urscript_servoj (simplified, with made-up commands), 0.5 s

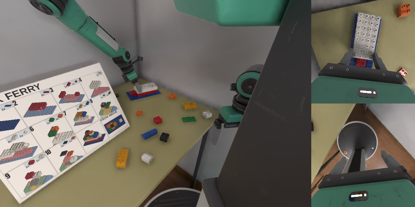R joints -37 16 -40 126 -12 -88 41, 122 -102 108, 0 0 -100, 0 -100 0, 110. L joints 63 29 -115 63 104 -29 -47, 618 192 47, 11 -34 -93, -95 -31 0, 63. Torso joints 858. Base. Camera -204 190 491, 82 -11 -56, -12 -99 1
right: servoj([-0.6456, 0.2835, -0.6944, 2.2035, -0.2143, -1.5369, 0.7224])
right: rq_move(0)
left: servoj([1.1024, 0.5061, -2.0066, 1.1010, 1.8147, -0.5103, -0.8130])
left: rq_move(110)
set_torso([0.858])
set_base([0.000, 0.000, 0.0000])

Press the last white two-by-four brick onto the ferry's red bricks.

right: servoj([-0.6442, 0.2822, -0.6944, 2.2072, -0.2138, -1.5430, 0.7208])
left: servoj([1.0953, 0.4955, -2.0114, 1.0880, 1.8069, -0.5088, -0.8061])
left: rq_move(145)
set_torso([0.856])
set_base([0.000, 0.000, -0.0006])
